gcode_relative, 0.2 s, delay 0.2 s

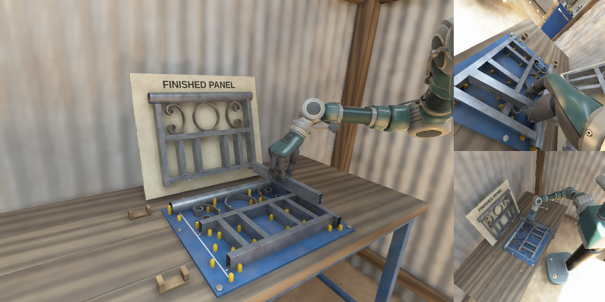R 378 -303 100, 1 -1 -100, 56 83 0, 12, tips 14 31 124, 24 58 126, 7 59 125, -10 43 56, -22 42 51. Base. Camera 265 415 400, 37 -88 -30, -92 -40 3

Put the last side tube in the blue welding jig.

G91 G1 X14.4 Y40.1 Z0.3 A0.0 B0.0 C0.0 S0.4
